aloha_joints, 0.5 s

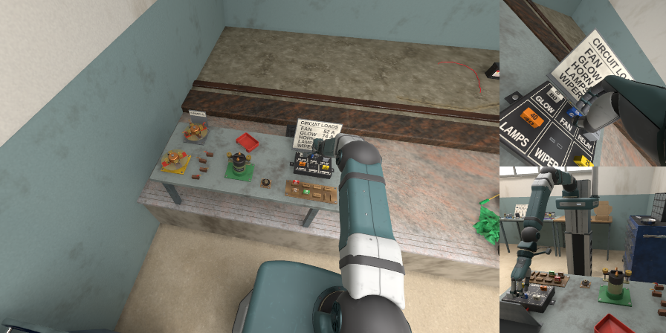R joints -5 82 60 -3 -6, 773 78 74, 8 -5 -100, 98 17 7, 18, tips 15 30 124, 21 63 126, 4 63 125. Torso joints 854. Base. Camera 9 194 974, 54 17 -82, 29 -96 0
[-0.093, 1.425, 1.051, -0.051, -0.097, 0.19, 0.015, 0.030, 0.124, 0.021, 0.063, 0.126, 0.004, 0.063, 0.125, 0.854, 0.000, 0.000, 0.000]

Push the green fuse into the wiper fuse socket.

[-0.107, 1.194, 1.578, -0.357, -0.067, 0.19, 0.015, 0.030, 0.125, 0.021, 0.063, 0.126, 0.004, 0.063, 0.125, 0.854, 0.000, 0.000, 0.000]
